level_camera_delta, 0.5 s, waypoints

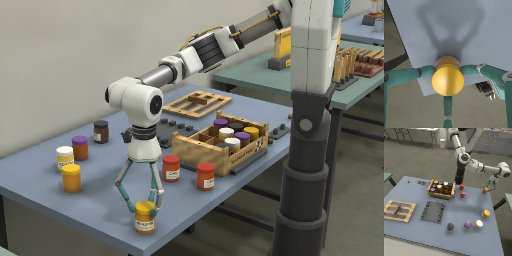R -101 735 1265, 1 100 0, 99 -1 17, 47, tips 0 -30 199, 25 15 199, -27 15 199. Base. Camera 800, 1 37 93, 100 -3 0

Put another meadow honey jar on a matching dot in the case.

R501424504500500500485t500511497i485491496m515491496 B500500500
